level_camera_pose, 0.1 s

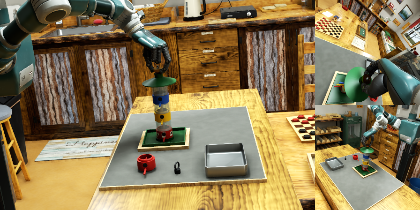R -38 373 1605, -1 100 0, 90 1 -43, 23, tips 16 29 123, 23 67 125, 6 67 125, -10 40 60, -21 40 55. Base. Camera 644, -3 30 95, 99 10 0
R491593651499600500590501457023t500500500i500500500m500500500r500500500l500500500 B500500500

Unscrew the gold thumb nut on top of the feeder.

R490593651500600501600500505008t499517495i499491498m500491497r500501497l500500498
